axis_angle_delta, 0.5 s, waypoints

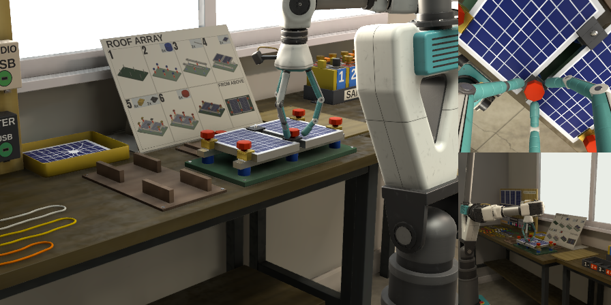R 467 -155 69, -1 0 -100, 26 -96 0, 38, tips 0 -25 199, 22 13 199, -22 13 199. Base. Camera -685 1087 525, 71 -64 -29, -67 -74 0

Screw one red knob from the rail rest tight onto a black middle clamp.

position: 0.0 0.0 0.1; rotation: 0.00 0.00 1.00 73.3; gripper: 3.8; thumb: 0.0 0.0 0.0; index: 0.0 0.0 0.0; middle: 0.0 0.0 0.0
base: 0.0 0.0 0.0
